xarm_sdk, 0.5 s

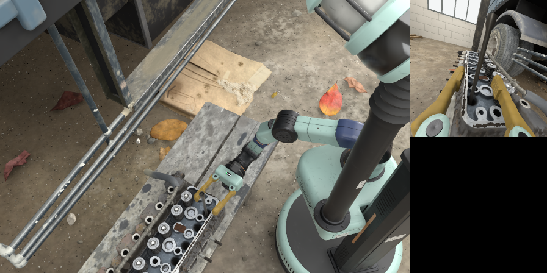R 100 436 472, -61 79 -1, 79 61 -1, 55. Camera -350 468 1484, 56 -6 -83, -22 -97 -7
arm.set_servo_cartesian([100.5, 435.5, 472.1, -156.5, -89.2, 104.2])
arm.set_gripper_position(468)

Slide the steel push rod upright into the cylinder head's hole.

arm.set_servo_cartesian([141.8, 381.9, 504.4, -157.4, -89.2, 105.0])
